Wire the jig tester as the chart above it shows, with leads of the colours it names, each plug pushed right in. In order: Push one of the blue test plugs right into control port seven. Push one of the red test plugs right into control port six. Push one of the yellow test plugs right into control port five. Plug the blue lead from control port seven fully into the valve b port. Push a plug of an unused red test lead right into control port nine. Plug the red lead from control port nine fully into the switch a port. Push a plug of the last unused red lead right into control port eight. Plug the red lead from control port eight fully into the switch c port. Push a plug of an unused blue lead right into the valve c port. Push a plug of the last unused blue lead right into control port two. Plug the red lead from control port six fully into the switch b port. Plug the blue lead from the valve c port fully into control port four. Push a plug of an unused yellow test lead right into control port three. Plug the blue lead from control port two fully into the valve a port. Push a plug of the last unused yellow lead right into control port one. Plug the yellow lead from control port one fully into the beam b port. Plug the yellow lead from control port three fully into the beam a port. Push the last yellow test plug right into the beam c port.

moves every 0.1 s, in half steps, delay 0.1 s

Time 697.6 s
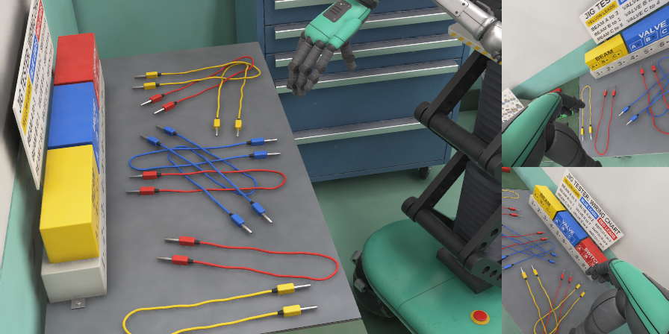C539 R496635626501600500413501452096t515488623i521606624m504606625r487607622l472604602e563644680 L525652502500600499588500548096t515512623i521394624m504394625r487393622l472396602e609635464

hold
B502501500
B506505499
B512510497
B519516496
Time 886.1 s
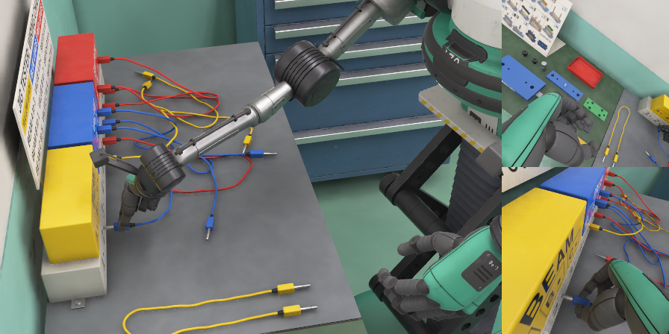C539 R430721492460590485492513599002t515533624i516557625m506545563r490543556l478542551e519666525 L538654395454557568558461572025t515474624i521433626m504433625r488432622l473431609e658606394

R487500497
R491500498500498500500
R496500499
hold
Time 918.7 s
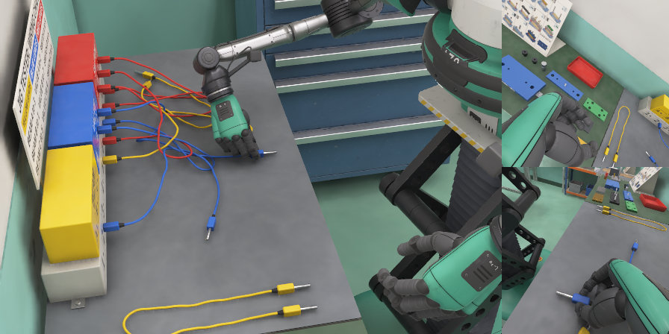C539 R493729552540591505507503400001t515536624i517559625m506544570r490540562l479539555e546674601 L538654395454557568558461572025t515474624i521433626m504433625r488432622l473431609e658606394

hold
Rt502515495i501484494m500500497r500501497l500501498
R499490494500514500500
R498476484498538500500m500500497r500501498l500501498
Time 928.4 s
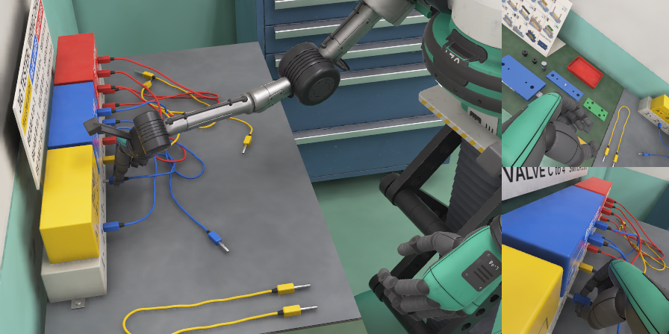C539 R423721525462592496488500599004t515534624i515561625m507545562r490543556l478542551e521675540 L538654395454557568558461572025t515474624i521433626m504433625r488432622l473431609e658606394

Rt501497500i500502500
Ri500502500
hold
Rt500498500m500499503r500498502l500499502
Rm500499504r500499504l500499503
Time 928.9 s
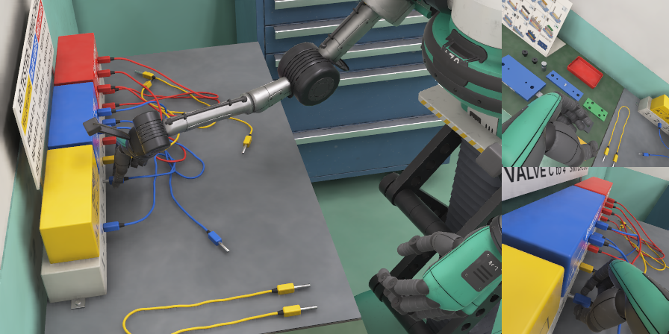C539 R423721525462592496488500599008t516531624i516563625m507545562r490543556l478542551e521675540 L538654395454557568558461572025t515474624i521433626m504433625r488432622l473431609e657606394

R505500503500500502500m500499508r500498507l501498506
R515500504497498513500m500499507l500500504e522528532
R527502508495498524500m500500503r500500504l500499502e538544555
R533502508494496528500m500500502r500500502l500500502e547548559
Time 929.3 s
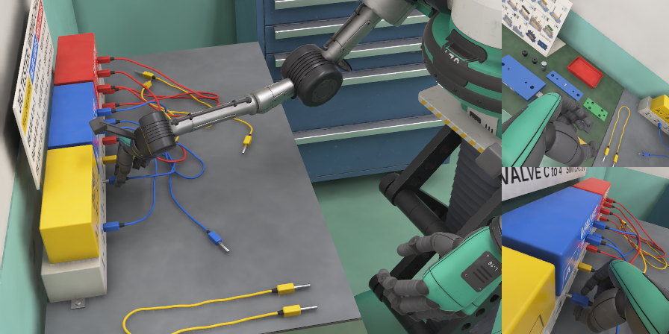C539 R424721525457590495487500599008t515530624i516564625m507543570r490541563l478540556e523677542 L538654395454557568558461572025t515474624i521433626m504433625r488432622l473431609e658606394

R531502507496496526500m500500502r500500502
R517500504497498515500
Rm499500502r500500502l500500502
Rm499500502r500499501
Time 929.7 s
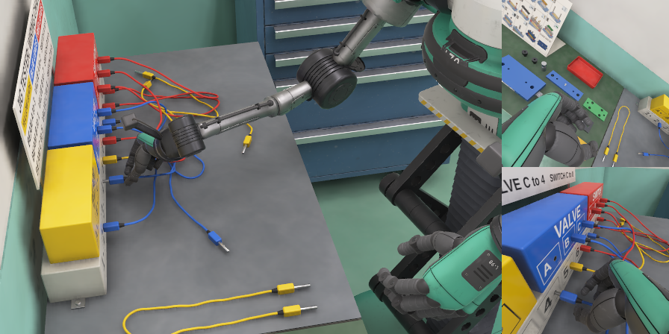C539 R429721526445583492485500599008t515530624i516564625m507543572r490541565l478540558e531685551 L538654395454557568558461572025t515474624i521433626m504433625r488432622l473431609e658606394

R500500500500500500500t500503500i500496500m500501502r500499501l501499502
R500500500t500504500i500495500
hold
Rt499503500i500495500
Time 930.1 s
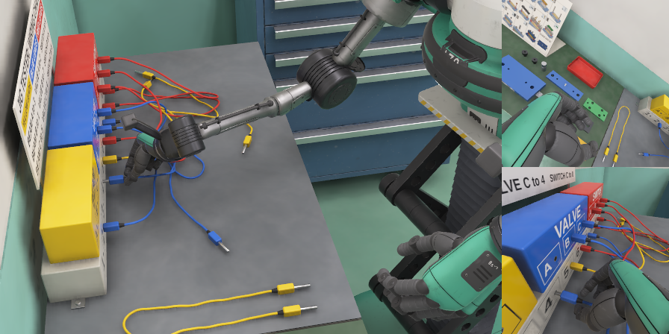C539 R429721526445583492485500599003t516533624i516559625m507544574r490540566l479539560e531685551 L538654395454557568558461572025t515474624i521433626m504433625r488432622l473431609e658606394

Rt500503500i501495500
Ri501495500
Rt500503501i501495500
Rt500503501i500499500
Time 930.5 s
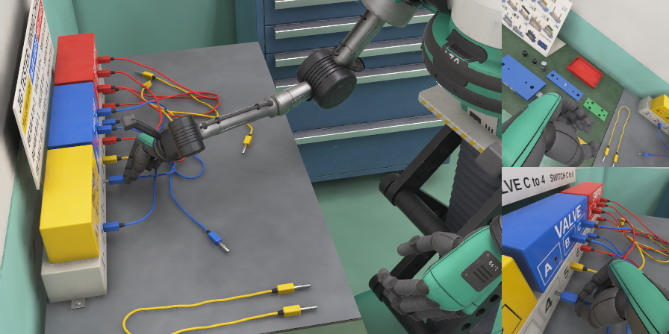C539 R429721526445583492485500599000t515536624i516555626m507544574r490540566l479539560e531685551 L538654395454557568558461572025t515474624i521433626m504433625r488432622l473431609e658606394

Rt500504500
Rt500502499i500495499
Rt500507497i501489496m500500498r500500499l500501498
Rt501507497m500500497r500500497l500500497
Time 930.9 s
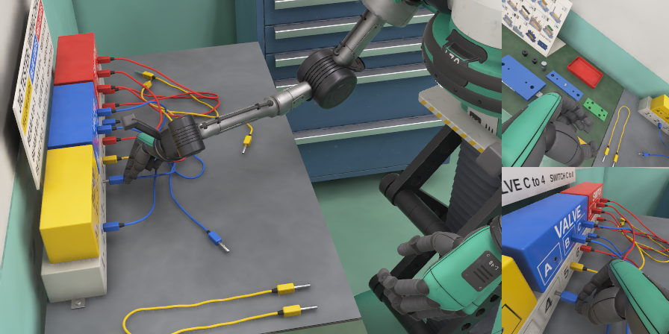C539 R429721526445583492485500599000t515538625i516555626m507544574r490540566l479539560e531685551 L538654395454557568558461572025t515474624i521433626m504433625r488432622l473431609e658606394

Ri502490497m500500497
R498500499m500500497r500500497l500500497
R493500498m500500497r500501498
R489500497t500507498m500500497r500501498
